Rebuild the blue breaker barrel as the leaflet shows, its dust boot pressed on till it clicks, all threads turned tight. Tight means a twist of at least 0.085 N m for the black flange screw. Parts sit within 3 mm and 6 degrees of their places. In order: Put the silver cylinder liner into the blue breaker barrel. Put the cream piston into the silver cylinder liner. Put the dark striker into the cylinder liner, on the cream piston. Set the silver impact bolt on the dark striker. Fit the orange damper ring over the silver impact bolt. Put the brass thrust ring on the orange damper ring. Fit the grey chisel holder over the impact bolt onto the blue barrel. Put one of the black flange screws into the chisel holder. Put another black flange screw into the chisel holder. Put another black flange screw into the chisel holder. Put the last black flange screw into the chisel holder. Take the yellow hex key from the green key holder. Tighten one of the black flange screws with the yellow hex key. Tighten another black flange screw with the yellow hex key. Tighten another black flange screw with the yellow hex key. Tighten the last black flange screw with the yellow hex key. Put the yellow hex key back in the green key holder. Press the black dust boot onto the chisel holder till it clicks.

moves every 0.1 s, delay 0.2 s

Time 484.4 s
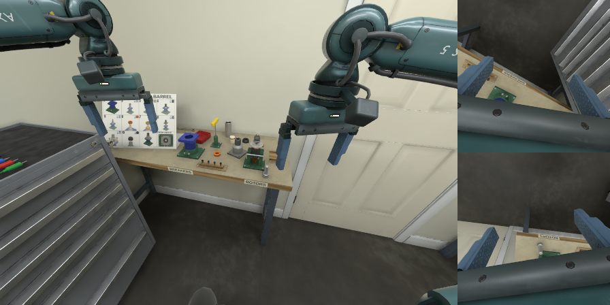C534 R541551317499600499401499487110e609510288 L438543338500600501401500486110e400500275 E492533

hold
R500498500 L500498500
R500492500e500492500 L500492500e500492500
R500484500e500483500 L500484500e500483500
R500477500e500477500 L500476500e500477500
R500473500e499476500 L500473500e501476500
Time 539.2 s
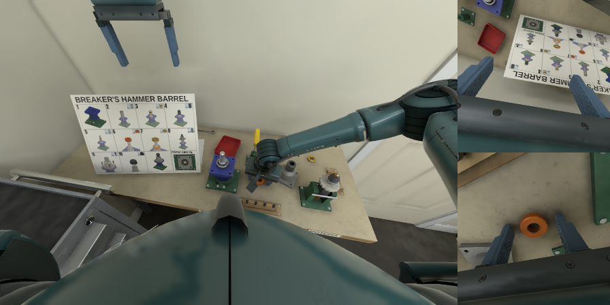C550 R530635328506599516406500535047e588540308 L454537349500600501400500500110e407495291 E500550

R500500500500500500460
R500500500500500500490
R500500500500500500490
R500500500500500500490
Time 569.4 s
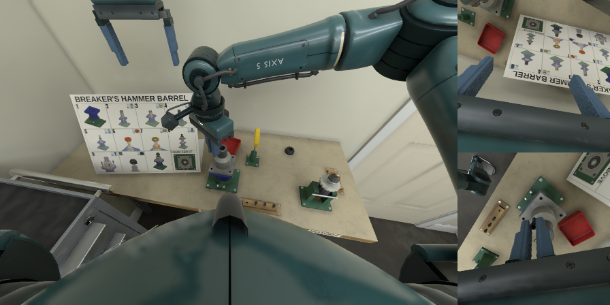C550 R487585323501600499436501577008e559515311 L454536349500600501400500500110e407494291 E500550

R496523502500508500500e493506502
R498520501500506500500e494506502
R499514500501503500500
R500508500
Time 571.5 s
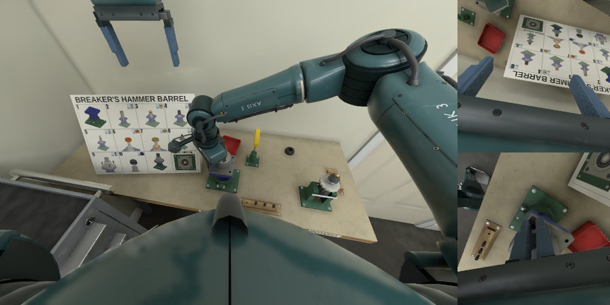C550 R486607323500600500444500583018e555526313 L454537349500600501400500500110e407495291 E500550

hold
R500498500
R500489499500498500500
R501479498500495500500
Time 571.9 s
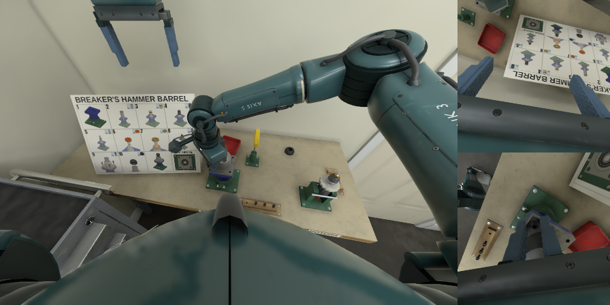C550 R486606323500600499444500583020e555526313 L454537349500600501400500500110e407495291 E500550

R504478494500493500500
R508483489500493500500
R513490481500491500500
R518496473500488500500
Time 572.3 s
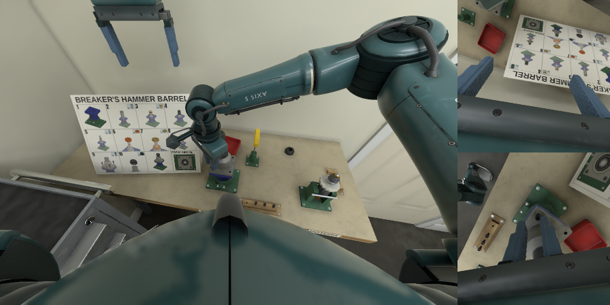C550 R487599321500600500437500578020e558521313 L454537349500600501400500500110e407495291 E500550

R523503466500485500500
R527509462500483500500e521494496
R530513465499483500500
R532514471499484500500
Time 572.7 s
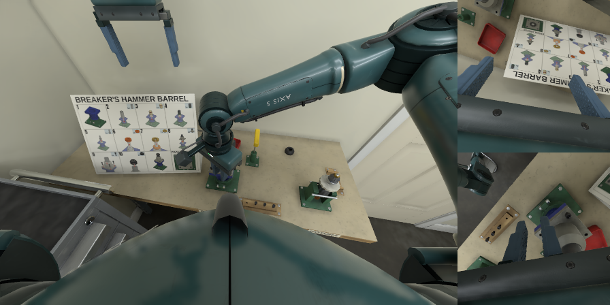C550 R498600306500600501420499560020e566518311 L454536349500600501400500500110e407494291 E500550

R531514481499486500500
R530514491500487499500
R531517502500486499500
R533521509500485500500
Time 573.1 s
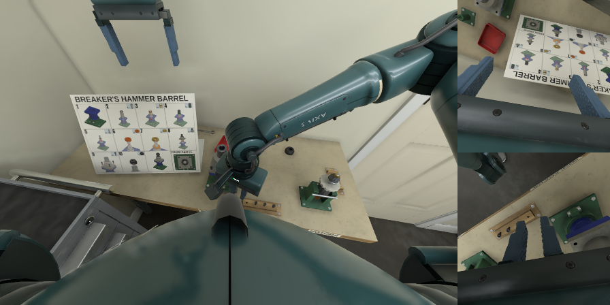C550 R511606299500600500410500543020e577520310 L454536349500600501400500500110e407494291 E500550

R529526510499486500500
R520529507500487500500
R510528505500489500500
R504524502500491500500
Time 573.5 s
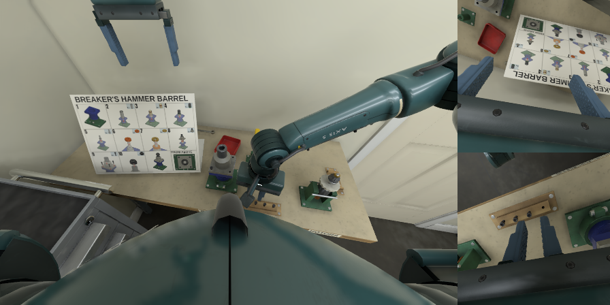C550 R521617303499600500403500524020e587526307 L454536349500600501400500500110e407494291 E500550

R502517501
R500511500e494502503
R500505500e496499502
R500502500e498502500
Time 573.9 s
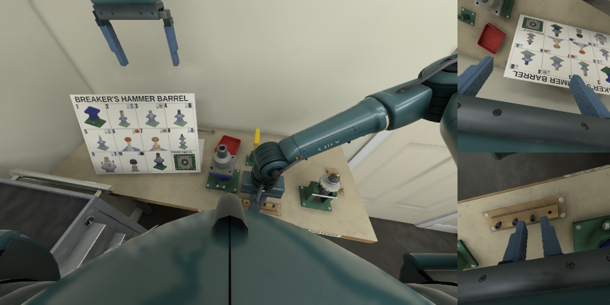C550 R522624303500600499402500518020e586530308 L454537349500600501400500500110e407495291 E500550

R500501500
hold
hold
hold
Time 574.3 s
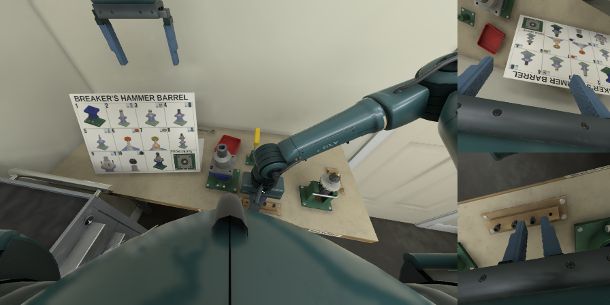C550 R522623303499600500402500518020e586529308 L454536349500600501400500500110e407494291 E500550

R501506501
R502511501
R502513501500499499500
R501511500
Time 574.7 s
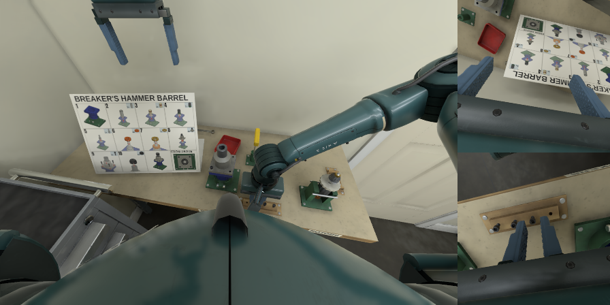C550 R522625303500600500402500518020e586531308 L454536349500600501400500500110e407494291 E500550

R500507500
hold
hold
hold
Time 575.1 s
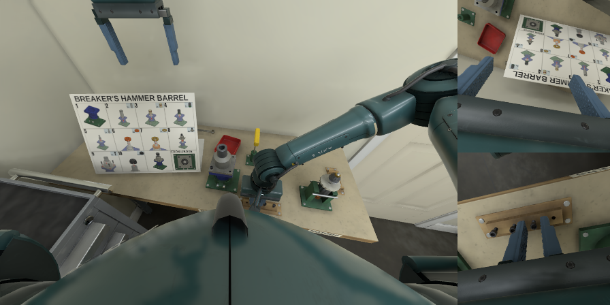C550 R523629304500600500402500518020e585533309 L454536349500600501400500500110e407494291 E500550

R500500500500500500480
hold
hold
hold
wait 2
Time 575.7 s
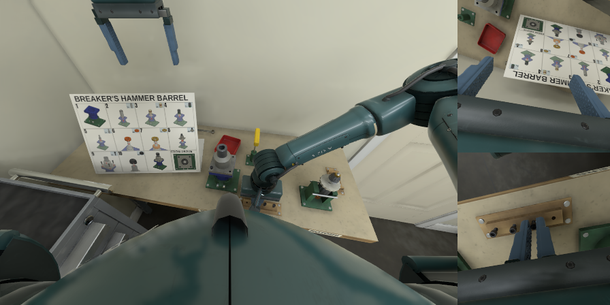C550 R523629304500600500402500518009e585533309 L454536349500600501400500500110e407494291 E500550

R500493500
R500480500
R497471503500495500500
R493469506500489500500
R488470509500484500500
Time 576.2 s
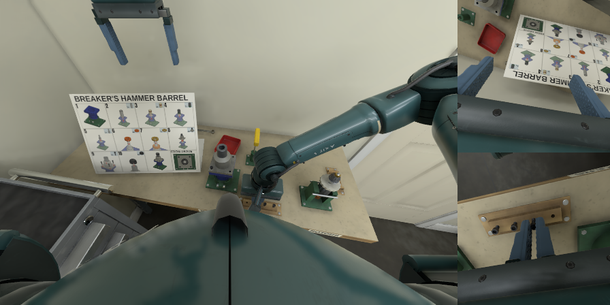C550 R522622304500600500401500515008e586529308 L454536349500600501400500500110e407494291 E500550

R485470512500482500500
R483471514500482500500e488481501
R481472515500482500500
R480473515501482500500
